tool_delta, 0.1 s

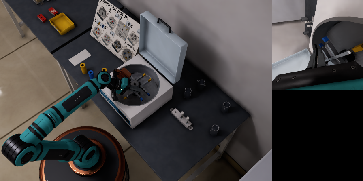R -68 1533 913, 85 52 0, -52 85 0, 5. Base. Camera 1709, -4 86 51, 100 5 0

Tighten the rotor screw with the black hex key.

R500502495500500500495
